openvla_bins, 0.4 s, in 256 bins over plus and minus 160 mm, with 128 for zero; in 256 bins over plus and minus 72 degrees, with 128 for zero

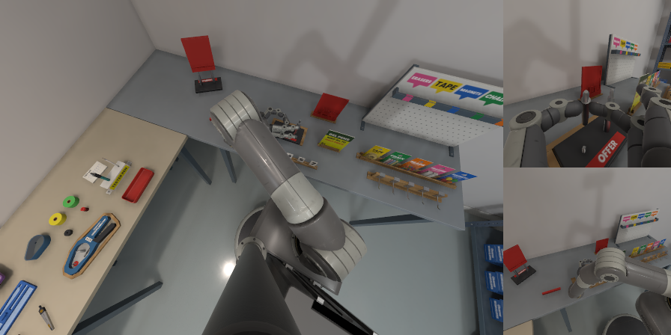R 167 -253 841, 90 -41 16, 44 84 -32, 8, tips 0 -19 158, 30 95 176, 0 12 160, -30 108 170. Base. Camera 817, 0 -36 -93

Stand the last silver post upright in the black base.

128 128 129 128 128 128 0 128 128 128 128 128 128 128 128 128 128 128 128 128 128 128
